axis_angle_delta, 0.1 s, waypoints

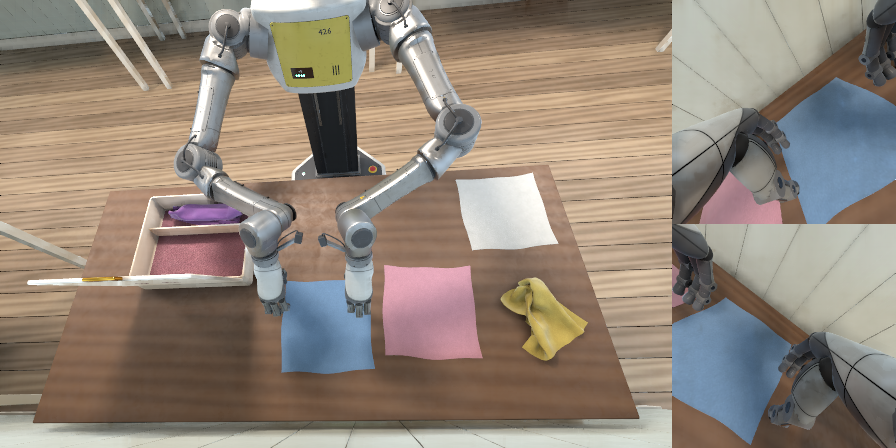R 770 -110 102, -7 0 -100, 100 0 -7, 51, tips 13 17 134, 25 85 135, 7 85 136, -12 85 131. L 779 85 97, -7 0 -100, -100 0 7, 50, tips 13 -18 134, 25 -84 136, 7 -84 135, -11 -85 131. Base. Camera 1006 108 999, -44 -7 -89, 1 100 -9

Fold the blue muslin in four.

right position: 6.0 1.3 -4.3; rotation: 0.10 -0.99 -0.06 3.2; gripper: 5.3; thumb: 0.0 -0.1 0.0; index: 0.0 0.1 0.0; middle: 0.0 0.1 0.0; ring: 0.0 0.0 0.0
left position: 4.9 1.0 -3.8; rotation: -0.03 -1.00 -0.05 3.0; gripper: 5.2; thumb: 0.0 0.2 0.0; index: 0.0 -0.1 0.0; middle: 0.0 -0.1 0.0; ring: 0.0 -0.1 0.0
base: 0.0 0.0 0.0
